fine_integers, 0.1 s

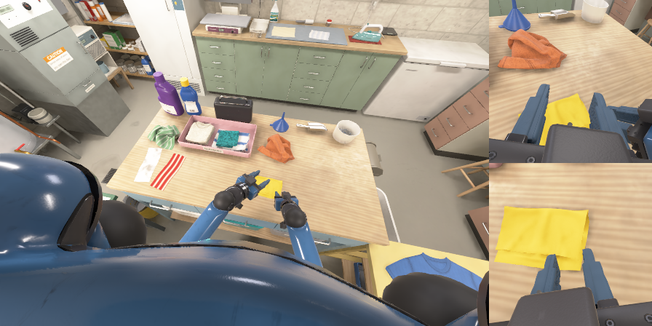R 421 -98 84, 66 16 -73, 23 -97 0, 30. L 435 8 198, 75 -52 -41, -57 -82 0, 50. Base. Camera 98 15 850, 52 11 -85, 21 -98 0
42080,-9809,8436,-28261,-3321,-11106,3006,43463,775,19834,22821,-7134,14829,5026,0,0,0

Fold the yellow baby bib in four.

42239,-9565,8212,-28303,-3201,-11121,3006,43452,778,19823,22822,-7143,14824,5026,0,9,3
